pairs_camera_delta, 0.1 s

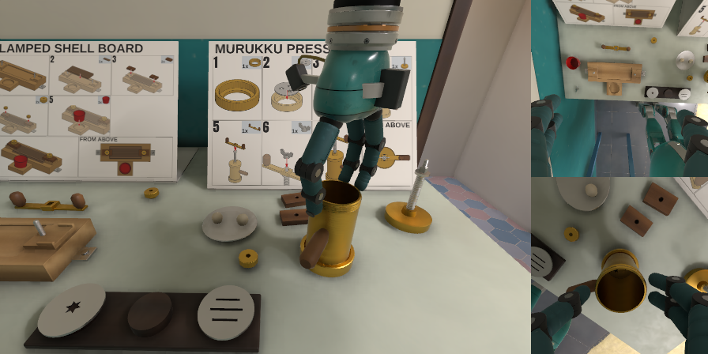R 83 13 293, 0 87 49, 72 -34 61, 66, tips 0 -42 145, 12 41 147, -12 41 146. L -367 -272 153, 0 88 48, 100 1 -2, 126, tips 0 75 145, 12 -74 147, -12 -74 147. Base. Head 1 29. Camera 266, 0 -88 -48

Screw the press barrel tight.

R: position x=+0 y=+0 z=-1 rotation rx=-0.3 ry=-23.4 rz=-12.8 grip=+1 thumb thumb_x=+0 thumb_y=-1 thumb_z=+0 index index_x=+0 index_y=+0 index_z=+0 middle middle_x=+0 middle_y=+1 middle_z=+0 | L: position x=+0 y=+0 z=+0 | base forward=+0 left=+0 turn_left=+0.0
